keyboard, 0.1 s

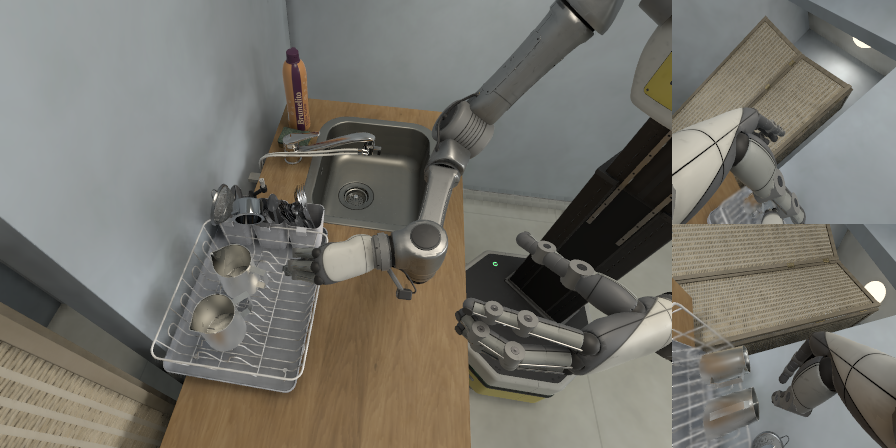R -76 624 337, -78 53 33, -61 -56 -56, 5, tips 16 35 134, 17 66 135, 7 47 80, -11 43 71. L 166 340 176, -74 8 66, 67 9 74, 104, tips 9 10 133, 25 -112 135, 7 -113 135, -11 -113 131. Camera 994, 0 82 57, 100 0 0

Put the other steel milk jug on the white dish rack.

R> d4 r1 w3 thumb 0 -2 0 index 0 1 0
